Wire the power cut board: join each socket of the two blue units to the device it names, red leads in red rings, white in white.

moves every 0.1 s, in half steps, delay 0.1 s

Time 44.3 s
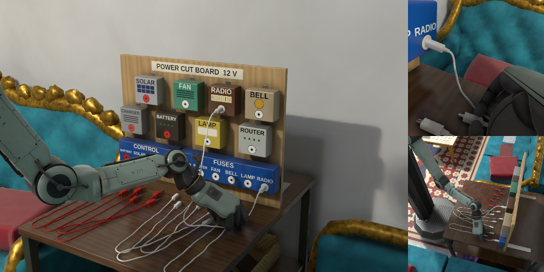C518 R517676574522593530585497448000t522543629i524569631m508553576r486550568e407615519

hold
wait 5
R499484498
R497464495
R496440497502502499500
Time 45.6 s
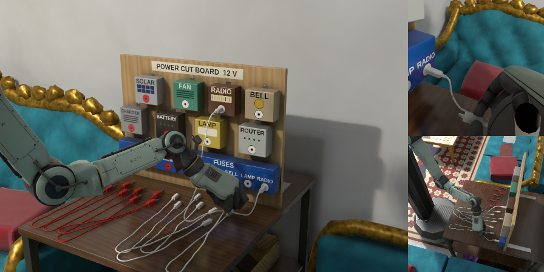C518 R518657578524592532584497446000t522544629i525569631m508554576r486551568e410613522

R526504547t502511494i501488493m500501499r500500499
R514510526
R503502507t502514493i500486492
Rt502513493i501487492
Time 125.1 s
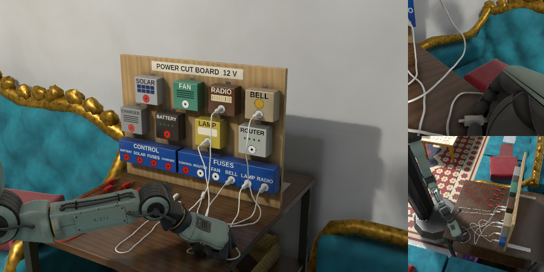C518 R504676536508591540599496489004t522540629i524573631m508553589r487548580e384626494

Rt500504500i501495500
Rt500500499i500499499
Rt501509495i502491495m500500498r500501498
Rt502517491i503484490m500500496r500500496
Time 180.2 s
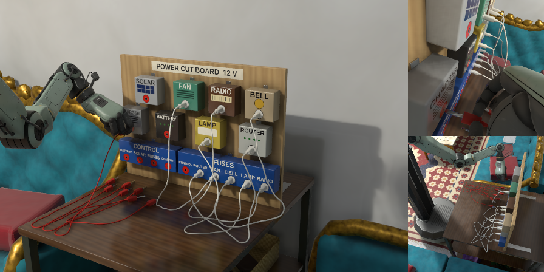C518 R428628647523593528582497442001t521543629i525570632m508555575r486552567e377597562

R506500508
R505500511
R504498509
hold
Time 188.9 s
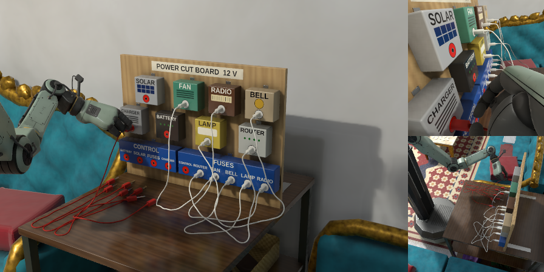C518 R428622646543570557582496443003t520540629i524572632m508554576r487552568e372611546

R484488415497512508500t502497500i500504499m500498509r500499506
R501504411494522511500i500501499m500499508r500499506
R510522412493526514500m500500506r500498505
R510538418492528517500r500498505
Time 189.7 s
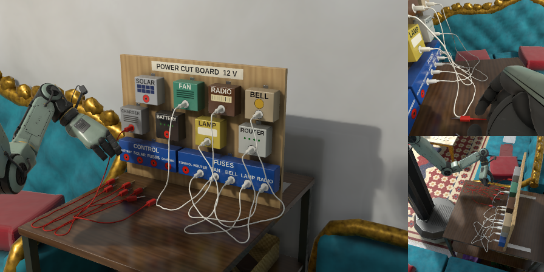C518 R427638614543582537559505419007t522537629i524575631m508553589r487548579e373618534

R500590476493524514500
R500586480494524516500
R509574500494522516500
R519562522493520514500
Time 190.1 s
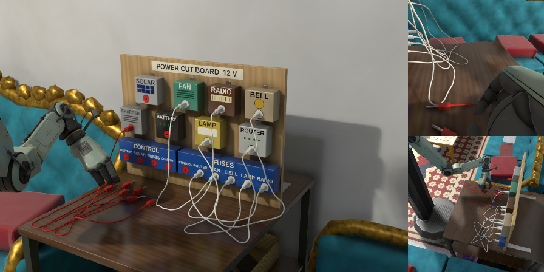C518 R428658611540588525542507410007t522537629i524575631m508552589r487548580e375615538

R515542524496516511500
R507516510
hold
hold
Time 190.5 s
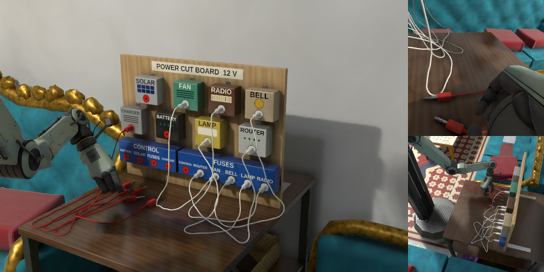C518 R430663613537590521535507407007t522537629i524575631m508552589r487548580e378612544

hold
hold
R523514511501502497500
R545526521502506495500
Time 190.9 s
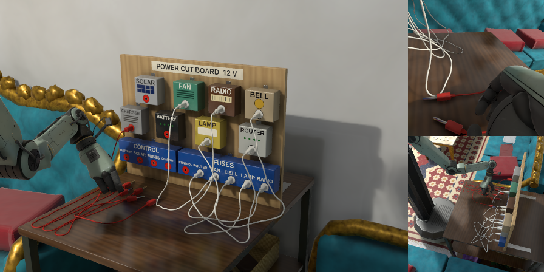C518 R432664614538590521535507407007t522537629i524575631m508552589r487548580e379611545

R548532522501506493500
R540534519502504495500
R525534511
R508530503
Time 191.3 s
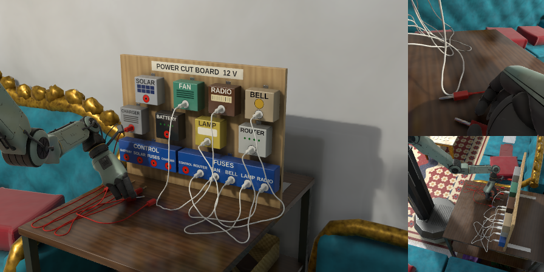C518 R441672618542588520532506405007t522537629i524575631m508552589r487548580e383605552

R497524499
R492516497
R484508494500500500500
R481504493
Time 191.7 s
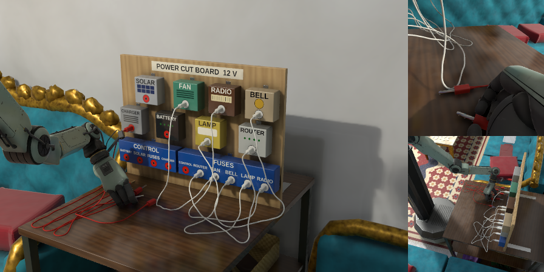C518 R439676618542588521532507406007t522537629i524575631m508552589r487548580e382605552

R487504495t500501499
R495502498
hold
hold
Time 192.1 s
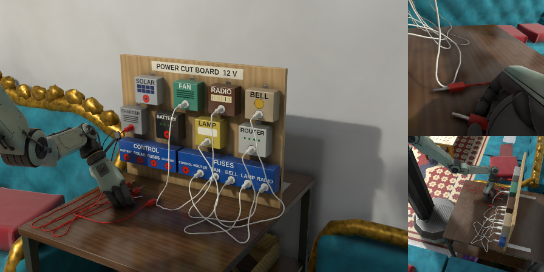C518 R437676617542588521532507406006t522538628i524575630m508552589r487548580e381606551

hold
Rt500502500i500497500
Rt500504500i500495500
hold
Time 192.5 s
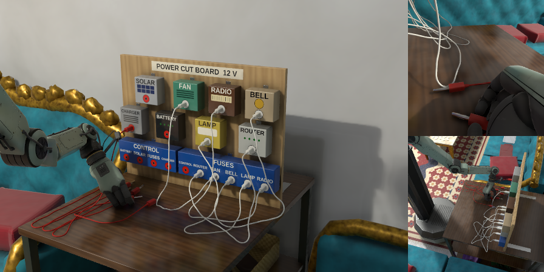C518 R437676617542588521532507406004t522540628i524572630m508552589r487548580e382606551

Rt500500501i501495500
Rt500506497i501493497m500500499r500500498
Rt502515492i503486492m500500496r500500496
Rt502520490i503483490
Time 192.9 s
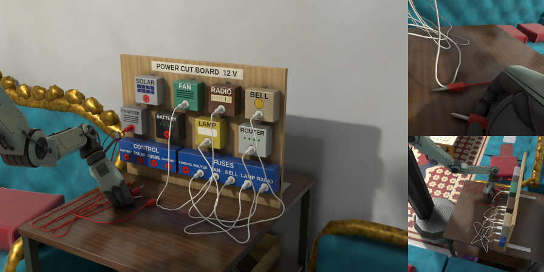C518 R437676617542588521532507406001t522541628i524569630m508552588r487549578e381606551

Rt502514493i503487493m500500496r500500496
Rt501510496i501490495m500500496r500500497
Rm500500496r500500497
Ri499490495m500500496r500501497
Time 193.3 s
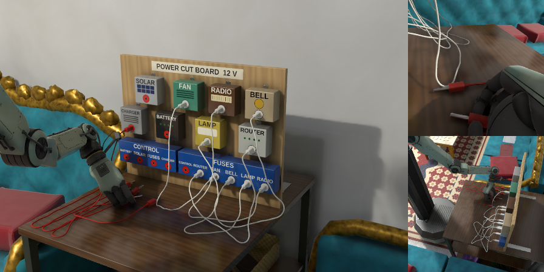C518 R437676617542588521532507406000t522542628i526570631m508552582r487549574e381606551

Rm500500496r500501497
hold
Rm500500497r500501497
hold
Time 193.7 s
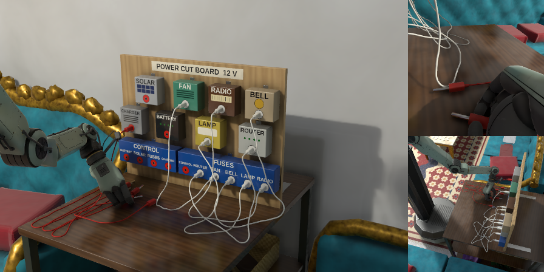C518 R437676617542588521532507406000t522542628i524570631m508552578r487550570e381606551

Rm500501498r500501498
Rr500501498
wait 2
Rt501509496i502491496r500500501
Rt501503498i501497498m500499505r500499505
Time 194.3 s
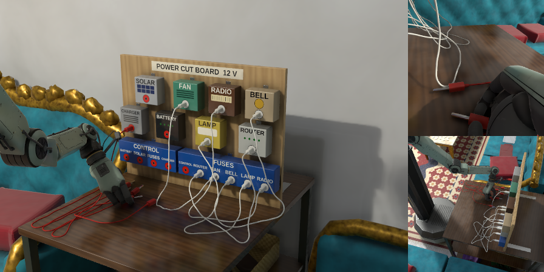C518 R437676617542588521532507406001t522542628i524570631m508553576r487551567e381606551

Rt500498500i500504500m500498509r500499506
Rt500496500i499506500m500498510r500497509
Rt500496501i499506500m500500508r500498508
Rt500496500i499505500r500499506
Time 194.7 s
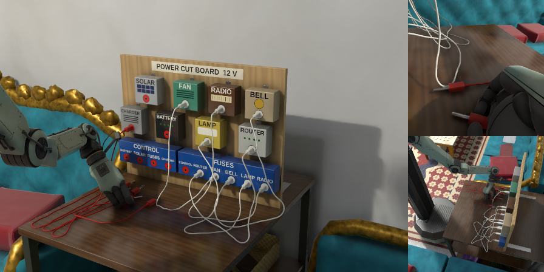C518 R437676617542588521532507406005t522538628i524574630m508551587r487548577e381606551

Rt500497501
Ri499502501
hold
hold
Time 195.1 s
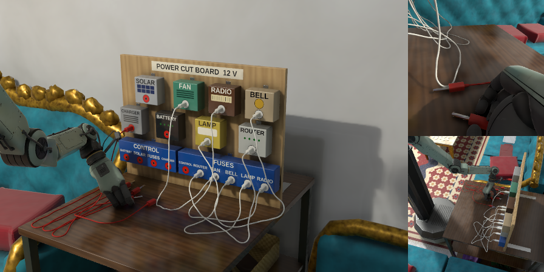C518 R437676617542588521532507406009t522536629i523577630m508552589r487548580e381606551

R500496500
R497488499
R495488498t500501500i500499500
R489494494
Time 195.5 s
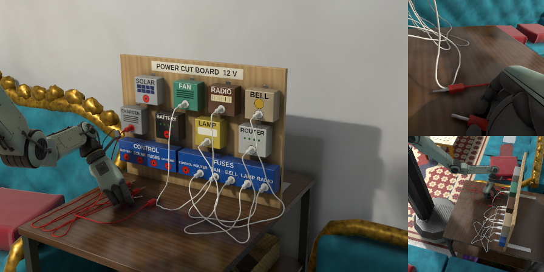C518 R437674617542588521532507406010t522536629i523577631m508552589r487548580e381607550

R487504495i500498500
R493512499
R500512500
hold
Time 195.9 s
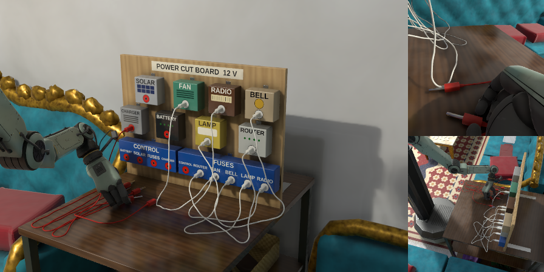C518 R435675616542588521532507406007t524537629i523576631m508552589r487548580e380608550

R500506500t498500500
hold
hold
Rt499499500
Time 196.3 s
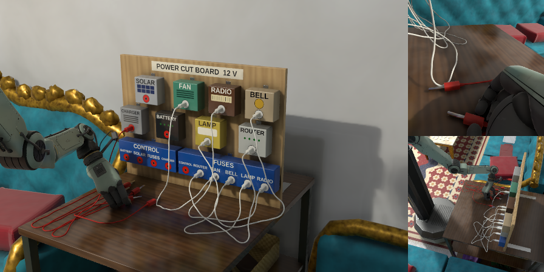C518 R435676616542588521532507406007t523537629i524575631m508552589r487548580e380607550

Rt499502500i500496500
Rt500504500i501495500
Ri501495500
Rt500504500i501495500
Rt499499499i500499499
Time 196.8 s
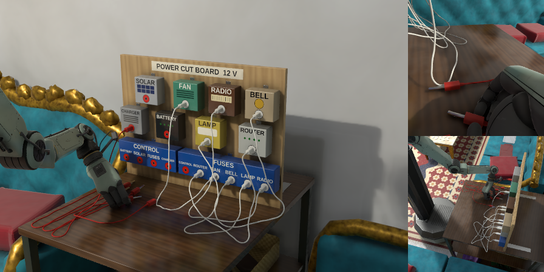C518 R435676616542588521532507406003t523539629i524571631m508552589r487548580e380607550

Rt500508495i501491495m500500498r500500498
Rt501517491i503484490m500500496r500500496
Rt502522489i504480488
Rm500500496r500500496
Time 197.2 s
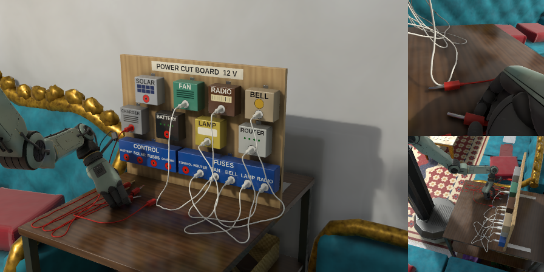C518 R435676616542588521532507406001t523541627i524569630m508552586r487549577e380607550

Rm500500496r500500497
Ri504479487m500500496r500500497
Rm500500496r500501497
hold
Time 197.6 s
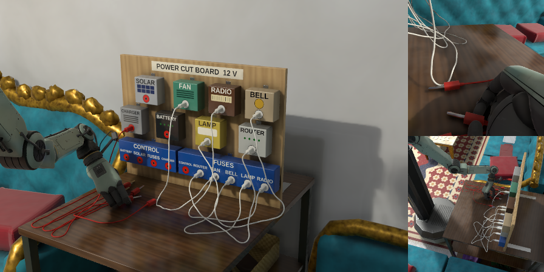C518 R435676616542588521532507406000t523542628i525569631m508552581r487549573e380607550

Rt502521489m500500496r500501497
hold
Rm500501498r500501497
hold
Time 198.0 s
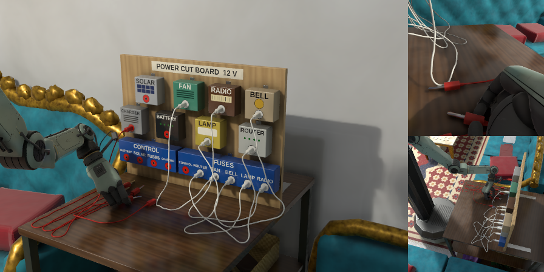C518 R435676616542588521532507406000t523542628i524569631m508552577r487550570e380607550

R499490498m500502499r500501498
R496474497
R497452499
R506434499
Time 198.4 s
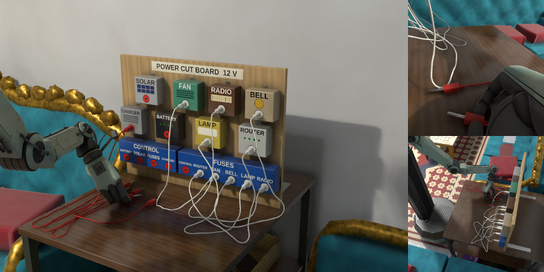C518 R434672616542588521532507406001t522542628i524569631m508554576r487551567e380609548

R534436502
R567448506
R558464488499494498500
R525478460498486496500
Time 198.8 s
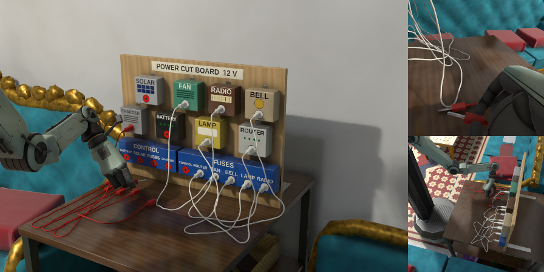C518 R444659616542588521533507406001t522542628i524569631m508554576r487551567e384608548

R495486438498482496500
R474490430498480496500
R466498427497478495500
R492500426496474495500
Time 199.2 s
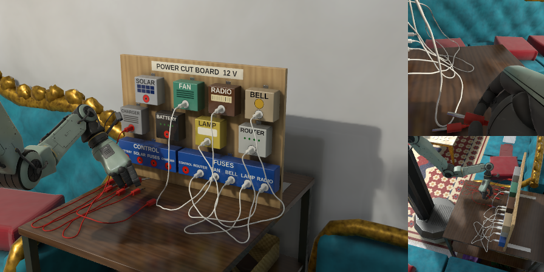C518 R442656603540588526546505411001t522542628i524569631m508554576r487551567e378620529

R531500428496470495500
R560500463497470495500
R573498510497470495500
R569500554496472495500
